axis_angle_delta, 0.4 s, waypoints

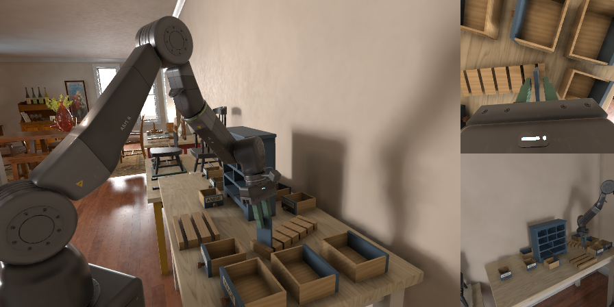R 353 446 881, 21 -12 -97, -47 -88 0, 24. Base. Camera 533 -231 1252, -38 90 -21, 93 38 -4

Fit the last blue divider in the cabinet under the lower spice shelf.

position: 0.0 -0.1 -0.3; rotation: 0.95 -0.31 0.00 0.1; gripper: 0.0
base: 0.0 0.0 0.0
